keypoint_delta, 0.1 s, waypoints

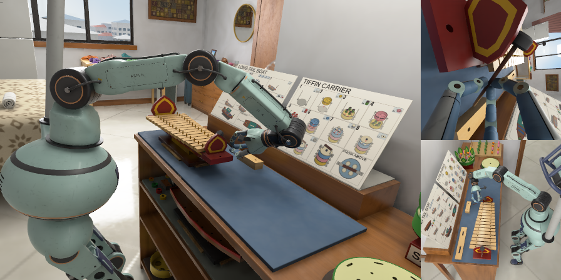R 115 396 1033, -65 46 60, 27 -60 75, 5, tips 0 -14 146, 8 4 144, -8 5 144. Base. Camera 501, 2 34 94, 100 -7 0

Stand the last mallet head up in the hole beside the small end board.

R499483496502491512502497504t500507497i500495498m501495498 B500501500
